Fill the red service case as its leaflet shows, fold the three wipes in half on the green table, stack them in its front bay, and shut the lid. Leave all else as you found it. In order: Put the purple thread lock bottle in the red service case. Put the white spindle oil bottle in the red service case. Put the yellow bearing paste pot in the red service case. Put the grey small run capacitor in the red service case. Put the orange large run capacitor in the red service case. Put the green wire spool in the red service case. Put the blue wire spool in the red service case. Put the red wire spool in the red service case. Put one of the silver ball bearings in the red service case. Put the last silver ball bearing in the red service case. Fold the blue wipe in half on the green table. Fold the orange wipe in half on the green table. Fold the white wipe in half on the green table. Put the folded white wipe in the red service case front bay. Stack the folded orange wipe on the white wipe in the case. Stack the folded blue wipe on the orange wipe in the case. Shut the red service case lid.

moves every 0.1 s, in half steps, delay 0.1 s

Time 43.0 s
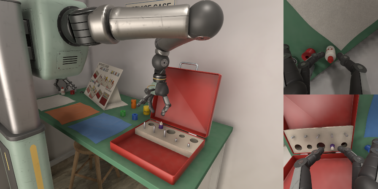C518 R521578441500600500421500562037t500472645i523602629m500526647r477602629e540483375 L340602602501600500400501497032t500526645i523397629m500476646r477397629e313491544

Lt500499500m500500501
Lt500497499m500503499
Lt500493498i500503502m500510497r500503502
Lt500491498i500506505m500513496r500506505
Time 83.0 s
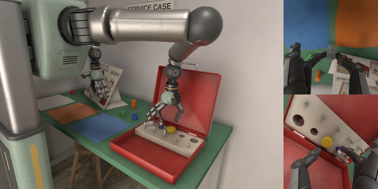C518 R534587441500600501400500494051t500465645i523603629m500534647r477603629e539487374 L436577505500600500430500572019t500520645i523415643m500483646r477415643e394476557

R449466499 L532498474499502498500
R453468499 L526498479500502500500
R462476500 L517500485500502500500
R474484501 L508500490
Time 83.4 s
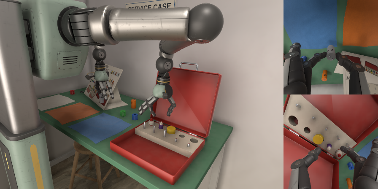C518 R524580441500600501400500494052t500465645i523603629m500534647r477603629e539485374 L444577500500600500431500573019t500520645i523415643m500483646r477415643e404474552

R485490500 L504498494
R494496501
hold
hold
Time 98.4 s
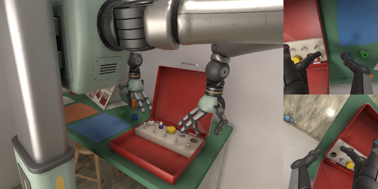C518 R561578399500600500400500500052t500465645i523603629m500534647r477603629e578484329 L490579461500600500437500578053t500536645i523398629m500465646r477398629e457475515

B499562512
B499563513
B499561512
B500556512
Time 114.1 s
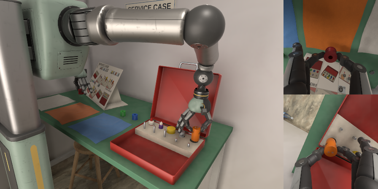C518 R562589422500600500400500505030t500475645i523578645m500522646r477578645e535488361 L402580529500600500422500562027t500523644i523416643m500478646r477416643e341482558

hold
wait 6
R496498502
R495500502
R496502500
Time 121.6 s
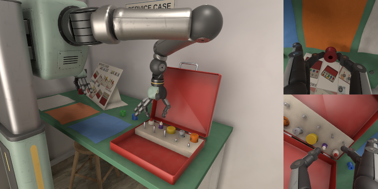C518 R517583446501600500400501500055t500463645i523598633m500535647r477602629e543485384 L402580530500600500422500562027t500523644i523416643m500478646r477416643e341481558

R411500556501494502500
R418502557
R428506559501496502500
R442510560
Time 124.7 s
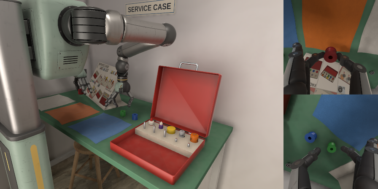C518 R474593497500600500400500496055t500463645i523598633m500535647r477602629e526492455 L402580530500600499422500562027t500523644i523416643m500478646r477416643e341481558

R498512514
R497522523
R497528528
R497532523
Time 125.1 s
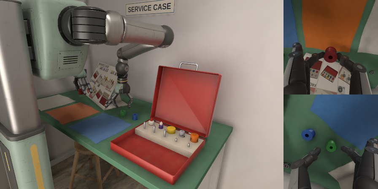C518 R474597502500600500400500496055t500463645i523598633m500535647r477602629e523495458 L402580530500600499422500562027t500523644i523416643m500478646r477416643e341481558

R500534513e486518513
R500532504e489518509
R500528500e492516506
R499522498
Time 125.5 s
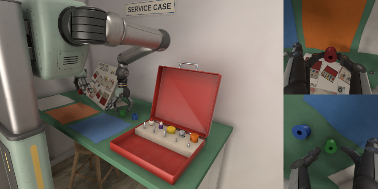C518 R473604504500600500400500496055t500463645i523598633m500535647r477602629e521498460 L402580530500600499422500562027t500523644i523416643m500478646r477416643e341482558

R499516498
hold
hold
R501498497
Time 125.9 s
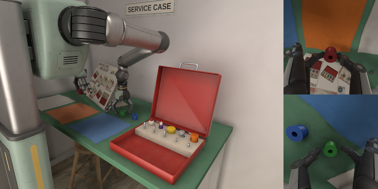C518 R473607504500600500400500496055t500463645i523598633m500535647r477602629e520500461 L402580530500600499422500562027t500523644i523416643m500478646r477416643e341481558

hold
hold
Lt500494499m500513496
hold
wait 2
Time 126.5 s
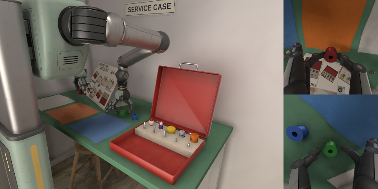C518 R473607504500600500400500496055t500463645i523598633m500535647r477602629e520500461 L402580530500600499422500562027t500524645i523416643m500479646r477416643e341481558

Rt500502500m500499500
Rt500505500m500495500
Rt500508500m500492500
Rt500511500m500489500
Rt500505500m500496500
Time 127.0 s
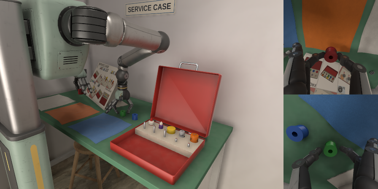C518 R473607504500600500400500496044t500468645i523598633m500530647r477602629e520500461 L402580530500600499422500562027t500524645i523416643m500479646r477416643e341481558

Rt500505499i500504497m500494499r500499501
Rt500501500i500505496m500499500r500501500
Rt500504500m500496500
Rt500502500m500497500
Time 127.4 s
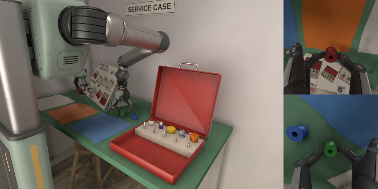C518 R473607504500600500400500496032t500474645i523601630m500523647r477602629e520500461 L402580530500600499422500562027t500524645i523416643m500479646r477416643e341481558

Rt500506499i500499501m500492498r500498502
Rt500509497i500495504m500487496r500495504
Ri500492506r500492507
Rt500509497i500493505m500488496
Rt500508498i500493505r500494505
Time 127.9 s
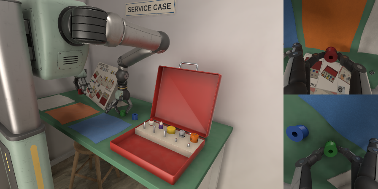C518 R473607504500600500400500496028t500476644i523597634m500521646r477598634e520500461 L402580530500600499422500562027t500524645i523416643m500479646r477416643e341481558

Ri500493504r500493505
Ri500493504r500495503
Ri500493504
Ri500493504
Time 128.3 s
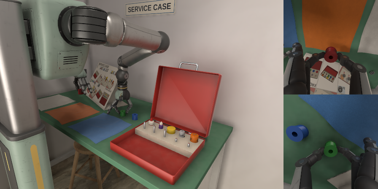C518 R473607504500600500400500496027t500476644i523588640m500521646r477588640e520500461 L402580530500600499422500562027t500524645i523416643m500479646r477416643e341481558

Ri500493504r500503498
Ri500494503
hold
hold
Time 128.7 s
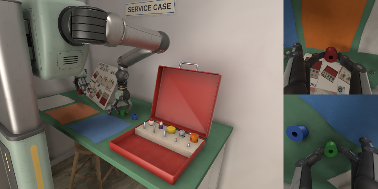C518 R473607504500600500400500496027t500476644i523580644m500521646r477585642e520500461 L402580530500600499422500562027t500524645i523416643m500479646r477416643e341481558

R501488497
R501476497
R500462496
R501452493
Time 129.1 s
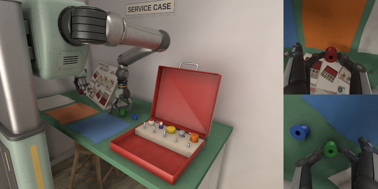C518 R474604504500600500400500496027t500476644i523579645m500521646r477586642e521499460 L402580530500600499422500562027t500524645i523416643m500479646r477416643e341481558

R503450483
R508454470
R517458446 Lt500492498m500511497
R523464426
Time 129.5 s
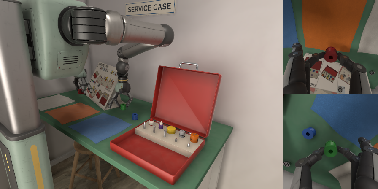C518 R475593500500600500400500496027t500476644i523579645m500521646r477586642e524493457 L402580530500600499422500562027t500524645i523416643m500479646r477416643e341481558

R527468415e543470441
R528470412e537452441
R533474414e534458436
R540480418498500501500e540472420
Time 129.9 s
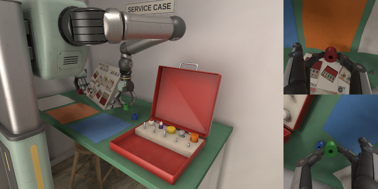C518 R481587481501600501400501496027t500476644i523579645m500521646r477586642e533485445 L402580530500600499422500562027t500524645i523416643m500479646r477416643e341482558

R550488422e538486410
R558496425498500501500e536496400
R560498424e529500395
R560498424498500501500e521498392
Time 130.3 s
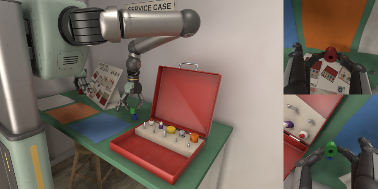C518 R494585463499600500400499496027t500476644i523579645m500521646r477586642e543481418 L402580530500600499422500562027t500524645i523416643m500479646r477416643e341482558

R559496427
R560498429498500501500
R560498433
R562498439
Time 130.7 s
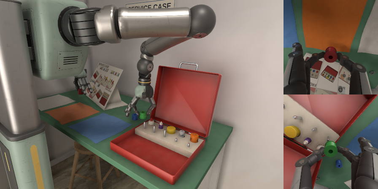C518 R506584449498600499400498496027t500476644i523579645m500521646r477586642e545482399 L402580529500600499422500562027t500524645i523416643m500479646r477416643e341482558

R563498445
R561500450
R558502454
R556502455
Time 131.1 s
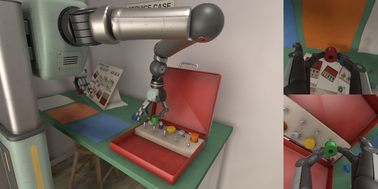C518 R521585436498600499400498496027t500476644i523579645m500521646r477586642e540485372 L402580529500600499422500562027t500524645i523416643m500479646r477416643e341482558

R544508462
R532514474
R519514485
R509510491
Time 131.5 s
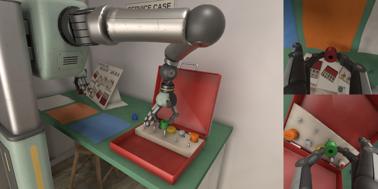C518 R529587431498600499400498496027t500476644i523579645m500521646r477586642e537487365 L402580529500600500422500562027t500524645i523416643m500479646r477416643e341482558

R503504497499500498500
hold
hold
hold
hold
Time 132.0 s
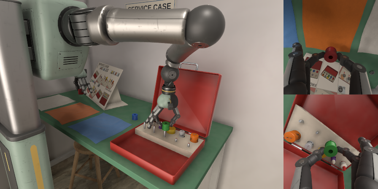C518 R530588430499600499400499496027t500476644i523579645m500521646r477586642e537488364 L402580529500600500422500562027t500524645i523416643m500479646r477416643e341482558

hold
R496498502
R495498502
hold
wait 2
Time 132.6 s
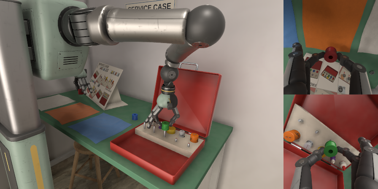C518 R529588430499600499400499496027t500476644i523579645m500521646r477587642e537488365 L402580529500600499422500562027t500524645i523416643m500479646r477416643e341482558

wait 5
R499500498
R499502498
R499502498
R499502498
R499504498
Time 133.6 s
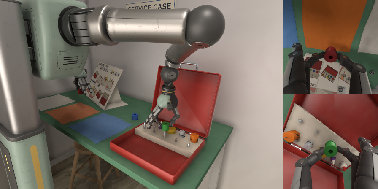C518 R529589430499600499400499496027t500476644i523579645m500521646r477587642e537488365 L402580529500600499422500562027t500524645i523416643m500479646r477416643e341482558

R497506499
R497506499
R499506498
R499506498
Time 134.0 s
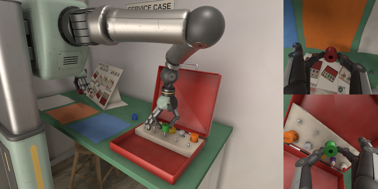C518 R529591430499600499400499496027t500476644i523579645m500521646r477587641e537488365 L402580529500600499422500562027t500524645i523416643m500479646r477416643e341482558

R498504501
R498502501
hold
hold
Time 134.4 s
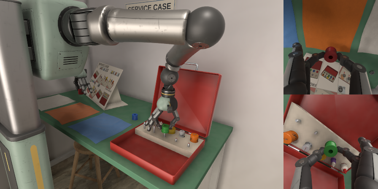C518 R529592430499600499400499496027t500476644i523579645m500521646r477587641e537488366 L402580529500600499422500562027t500524645i523416643m500479646r477416643e341482558

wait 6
R499504498
R499512498
R497516499
R497516499
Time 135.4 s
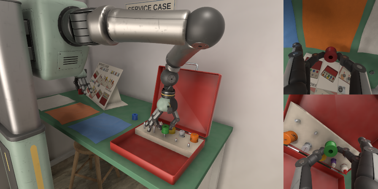C518 R529593430499600499400499496027t500477644i523579645m500521646r477587641e538489366 L402580529500600500422500562027t500524645i523416643m500479646r477416643e341482558

R499516498
R499516498
R497512499
R497508499
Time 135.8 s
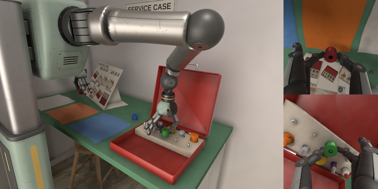C518 R529597430499600499400499496027t500477644i523579645m500521646r477587641e538489367 L402580529500600500422500562027t500524645i523416643m500479646r477416643e341482558

R499504498
hold
hold
R497498499
